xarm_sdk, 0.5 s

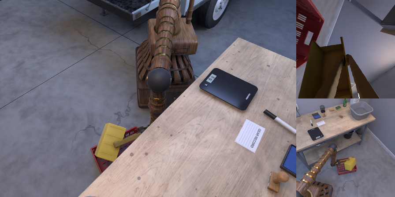R 797 -414 358, 45 -88 17, 44 38 81, 2. Camera 1402 -257 1587, -62 5 -78, 7 100 1
arm.set_servo_cartesian([796.9, -414.2, 358.3, 78.2, 33.7, 20.3])
arm.set_gripper_position(11)

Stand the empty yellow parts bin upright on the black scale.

arm.set_servo_cartesian([818.0, -399.7, 352.9, 76.4, 41.7, 22.9])
arm.set_gripper_position(0)
